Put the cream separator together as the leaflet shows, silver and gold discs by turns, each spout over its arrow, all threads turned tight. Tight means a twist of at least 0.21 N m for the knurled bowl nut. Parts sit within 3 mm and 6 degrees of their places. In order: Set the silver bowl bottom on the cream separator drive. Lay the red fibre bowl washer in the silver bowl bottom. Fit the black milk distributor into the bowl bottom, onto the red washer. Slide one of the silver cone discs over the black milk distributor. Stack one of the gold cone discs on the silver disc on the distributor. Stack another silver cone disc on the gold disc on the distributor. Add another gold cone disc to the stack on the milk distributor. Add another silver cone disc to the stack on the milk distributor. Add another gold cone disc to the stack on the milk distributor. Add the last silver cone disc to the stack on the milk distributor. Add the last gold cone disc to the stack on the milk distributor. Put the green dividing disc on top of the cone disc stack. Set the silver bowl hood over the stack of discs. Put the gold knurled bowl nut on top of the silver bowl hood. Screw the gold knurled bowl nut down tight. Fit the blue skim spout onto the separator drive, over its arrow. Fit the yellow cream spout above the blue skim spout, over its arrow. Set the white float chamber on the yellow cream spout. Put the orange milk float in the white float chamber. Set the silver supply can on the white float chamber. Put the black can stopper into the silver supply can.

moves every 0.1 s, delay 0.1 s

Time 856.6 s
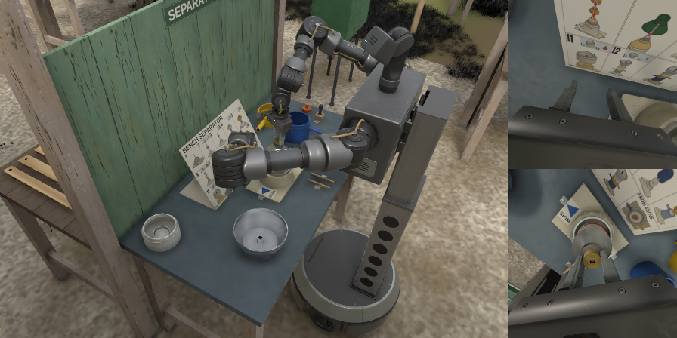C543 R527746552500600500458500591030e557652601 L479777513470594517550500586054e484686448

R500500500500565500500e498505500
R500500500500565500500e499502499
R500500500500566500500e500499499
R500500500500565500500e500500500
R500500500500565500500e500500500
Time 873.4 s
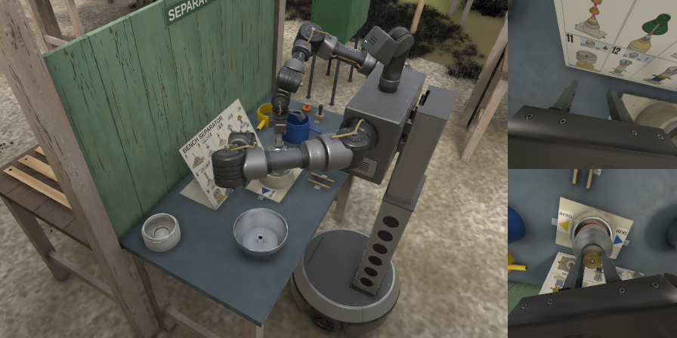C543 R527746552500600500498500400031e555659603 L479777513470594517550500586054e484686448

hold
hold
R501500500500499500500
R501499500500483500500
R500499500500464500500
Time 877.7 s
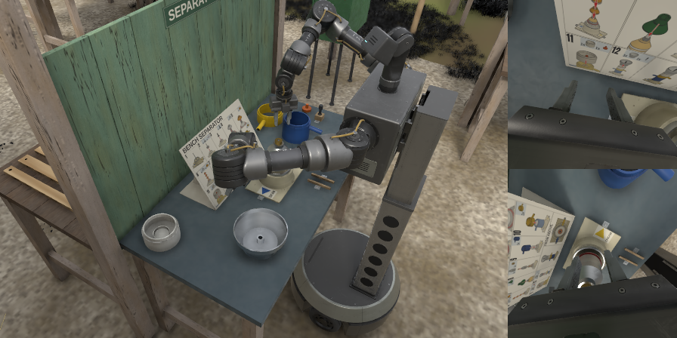C543 R532742579500600500597500525043e568644622 L479777513470594517550500586054e484686448

R508510539500462500500
R508509539500461500500
R507509539500461500500
R507510540501461500500
R508510540501462501500
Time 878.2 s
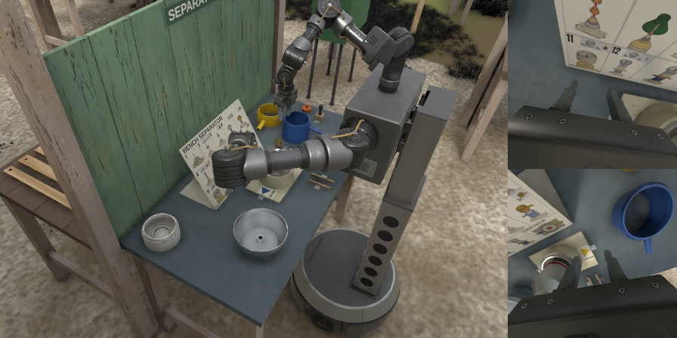C543 R536747598500600499562500578043e575644634 L479777513470594517550500586054e484686448

R508510540500462501500e517508526
R508509540500461500500e518514530
R508510540500461500500e519518531
R508510540500461500500e519522530
R507510540500461500500e519519526
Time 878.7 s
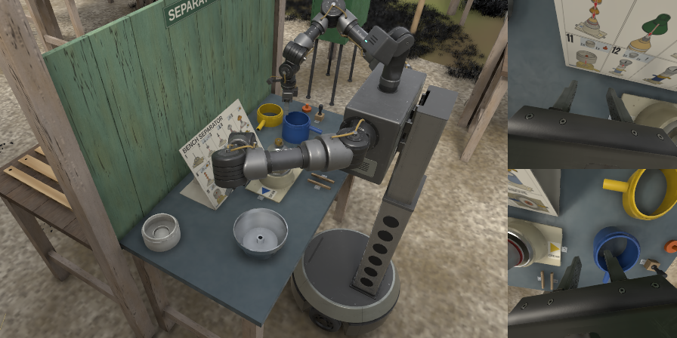C543 R540752617500600500502500600043e584649647 L479777513470594517551500586054e484686448

R507511539501461500500e519520525
R508513539501464500500
R508517537500470500500e517519520
R506519532500478500500e513522517
R504519519500488500500
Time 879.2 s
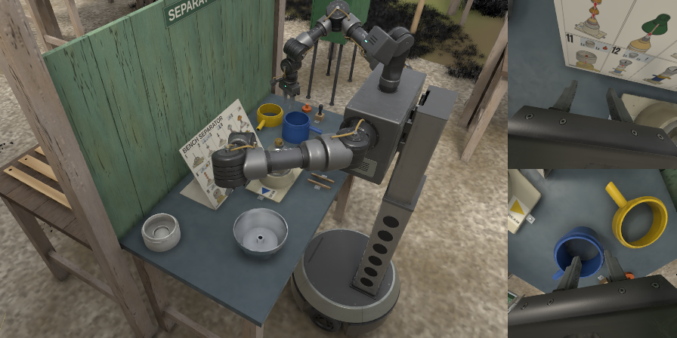C543 R544758636500600500445500583043e593658658 L479777513470594517551500586054e484686448

R501514507
hold
hold
R500499500
hold
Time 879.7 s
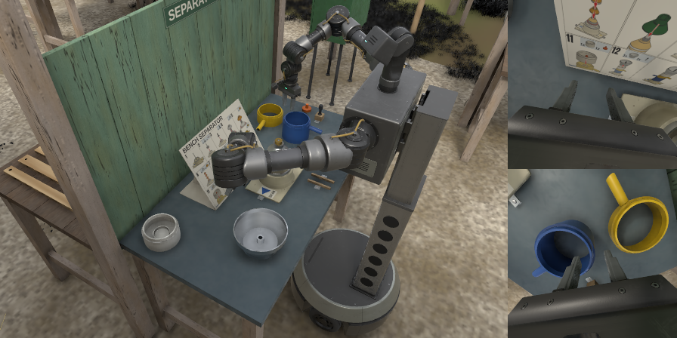C543 R545764641500600500436500577043e594664661 L479777513470594517550500586054e484686448

R501500501500499500500
hold
hold
hold
R500511499
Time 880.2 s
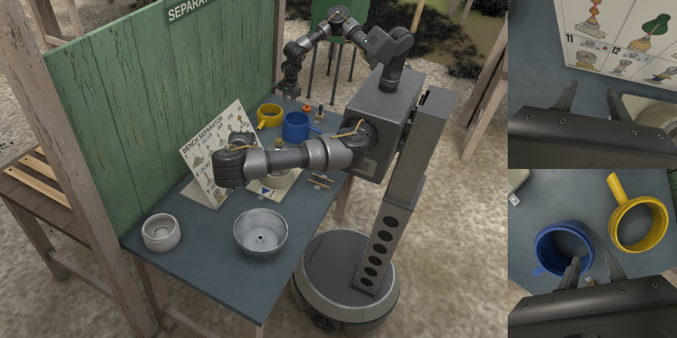C543 R545764642500600500436500576043e594663661 L479777513470594517550500586054e484686448

R501523500
R501532500
R501531501
R501524500
R501516499
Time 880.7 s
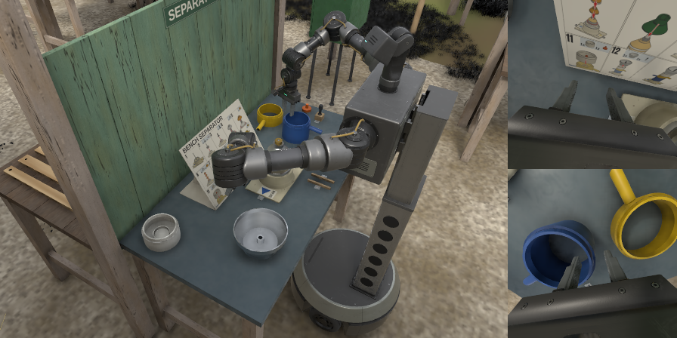C543 R545774642500600500436501577043e592670662 L479777513470594517551500586054e484686448

R500507500
hold
hold
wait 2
R500499499500501500460
R500500499500501500460
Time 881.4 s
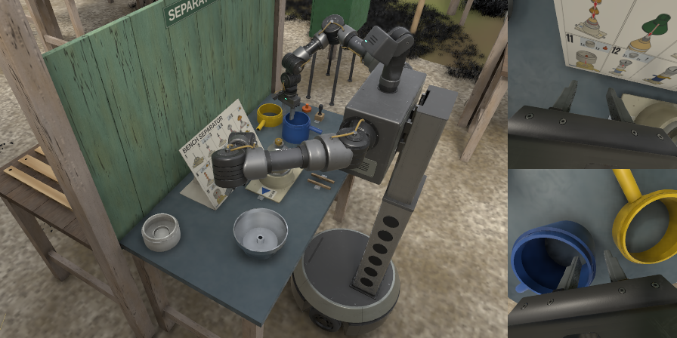C543 R545778642500600500436500577043e592674662 L479777513470594517550500586054e484686448

R500500500500500500460
R500500500500500500467
hold
hold
R500493499
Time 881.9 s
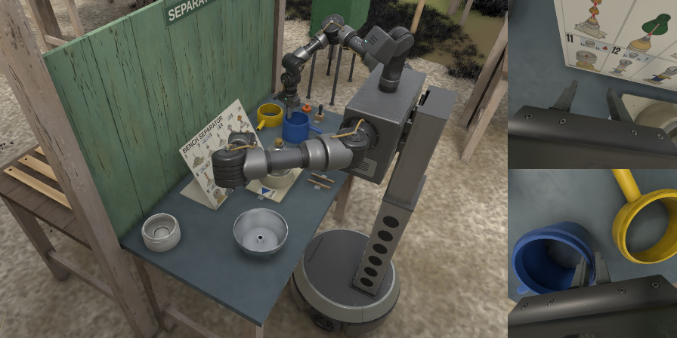C543 R545778641500600500436500577012e591674662 L479777513470594517550500586054e484686448

R500482499
R500466495500504500500
R500454489500511500500e506469496
R500447482500518500500e505465493
R499446479500523499500e503466491
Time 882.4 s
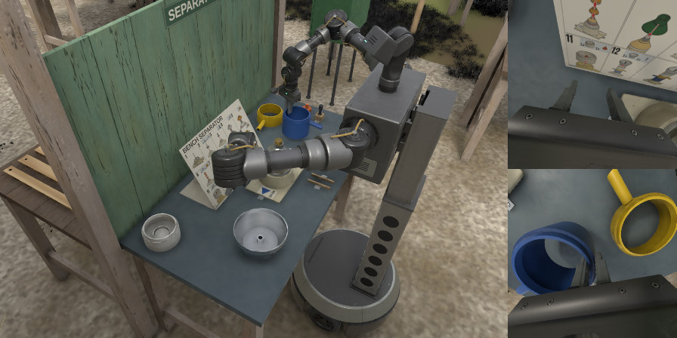C543 R545767640500600500441500581012e593666661 L479777513470594517550500586054e484686448

R499446477499525499500e503468490
R499446476499526499500e502468488
R499447474500526500500e502468486
R499448471500526500500e500467483
R498451467500526499500e499462477
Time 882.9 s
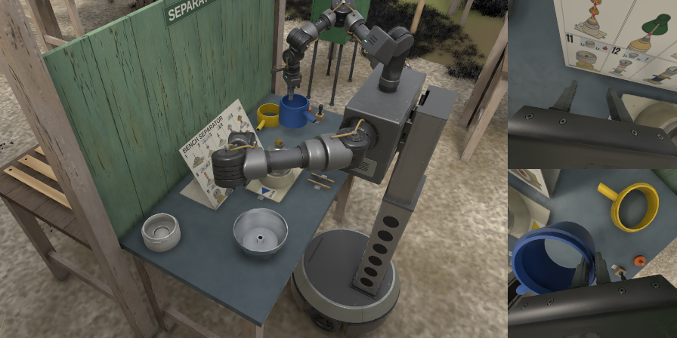C543 R544741628500600500479500598012e595650656 L479777513470594517550500586054e484686448

R497453463499527499500e497462473
R497461458499526500500e494470473
R498470454499525500500
R498480451499525500500
R497489447499525499500
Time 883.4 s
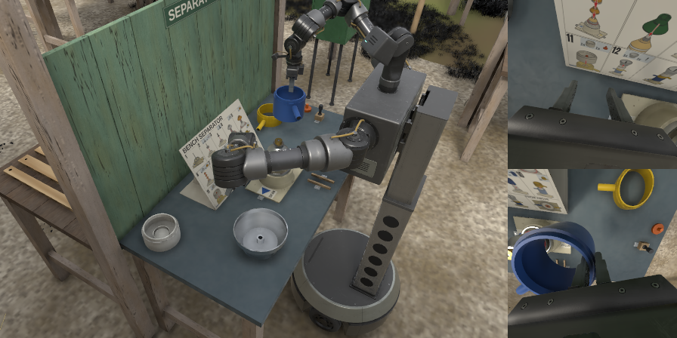C543 R543720610499600500523500597012e593635644 L479777513470594517550500586054e484686448

R496496444499525500500
R496499441499526500500
R497499442499526500500
R497499442499525500500e474498461
R497501446499522500500e477499461
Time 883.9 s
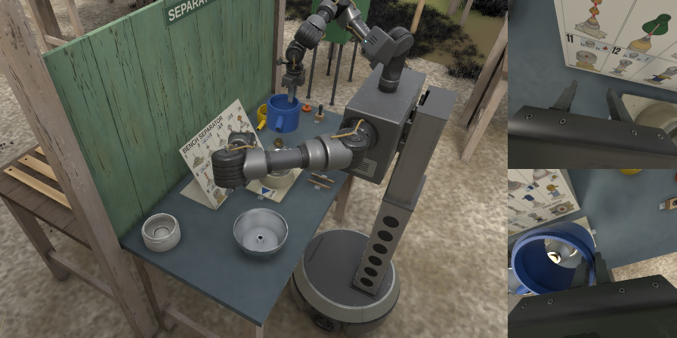C543 R541717583500600500562500579012e580633629 L479777513470594517550500586054e484686448

R497503451499516500500
R498505463499510500500
R499507478
R500506490
hold
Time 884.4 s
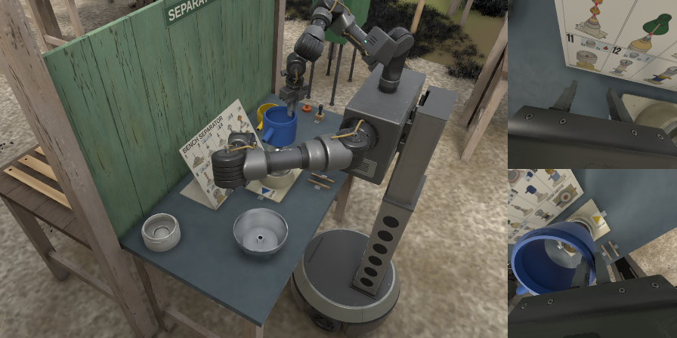C543 R540719562500600500579500561012e571634614 L479777513470594517550500586054e484686448

hold
hold
hold
hold
R500511501500502500500
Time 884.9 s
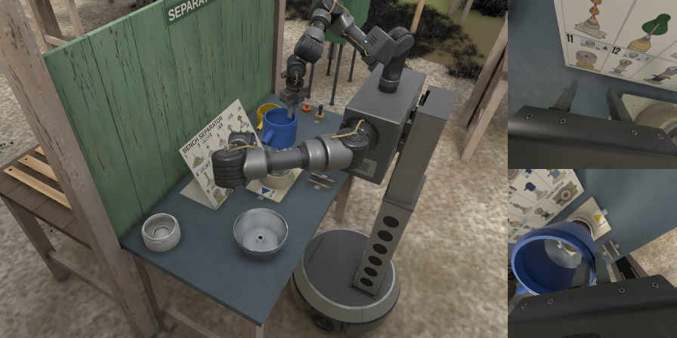C543 R540720561500600500579500561012e570634613 L479777513470594517551500586054e484686448

R500524501501503500500
R500538500
R499545500
R500551500
R500550500e483533499
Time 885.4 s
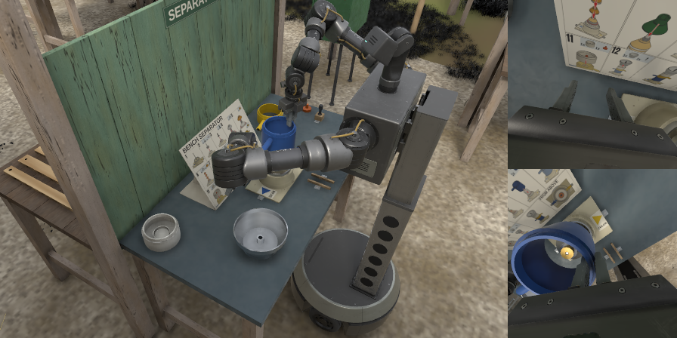C543 R540733561501600501581499559012e565643613 L479777513470594517550500586054e484686448

R501547500e485531498
R501540500e488528498
R500531499e491523499
R500521500
R500513500
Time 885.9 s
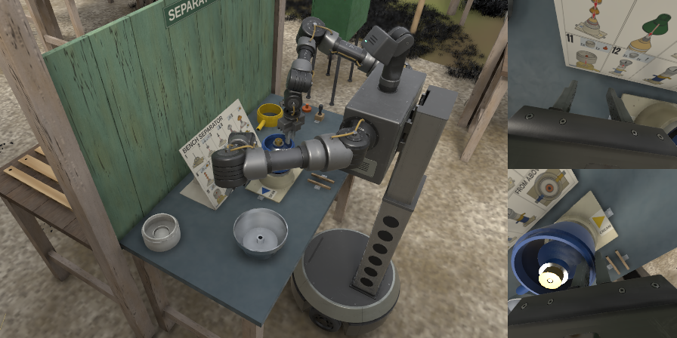C543 R540755561501600501581499559012e557658612 L479777513470594517550500586054e484686448

R501509500
R500507500
R500506500
hold
hold
